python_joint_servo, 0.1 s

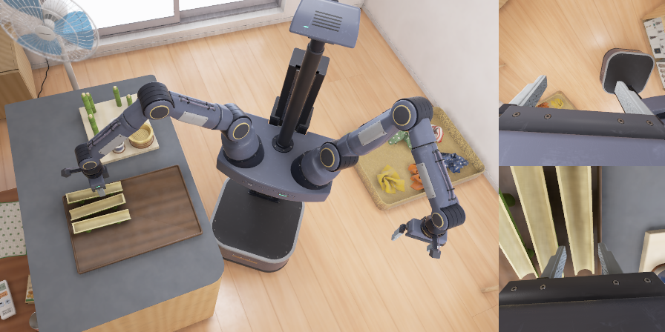R joints 40 37 -18 77 -2 51 1, 371 -607 76, 0 0 -100, -79 -61 0, 51. L joints 40 2 0 95 -16 71 -36, 306 497 275, 0 0 -100, 0 -100 0, 110. Torso joints 536. Camera 938 -37 1509, -51 -4 -86, -27 95 12
right.servo_j([0.693, 0.651, -0.306, 1.337, -0.036, 0.894, 0.019])
right.gripper.move(0.051)
left.servo_j([0.703, 0.031, 0.005, 1.661, -0.282, 1.232, -0.633])
left.gripper.move(0.110)
torso.move(0.536)

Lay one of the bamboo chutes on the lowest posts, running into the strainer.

right.servo_j([0.705, 0.686, -0.301, 1.336, -0.029, 0.858, 0.015])
